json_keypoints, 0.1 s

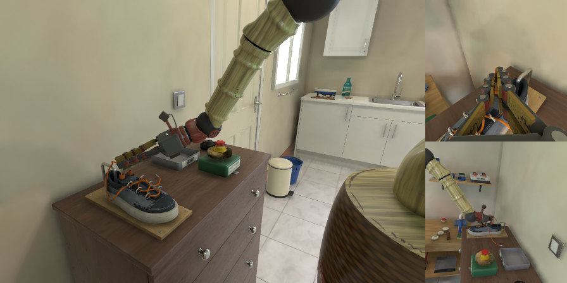R 731 -172 149, 83 42 -36, 45 -89 0, 3. Base. Camera 354 389 440, 18 -92 -33, -98 -20 1
{"arm": {"points": [630.7, -221.7, 192.4, 725.7, -161.7, 148.8, 735.7, -181.8, 148.9]}, "base": [0.0, 0.0, 0.000]}

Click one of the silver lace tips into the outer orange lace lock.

{"arm": {"points": [631.7, -219.5, 196.1, 726.6, -160.6, 151.2, 735.6, -178.5, 151.2]}, "base": [0.1, -0.1, 0.000]}
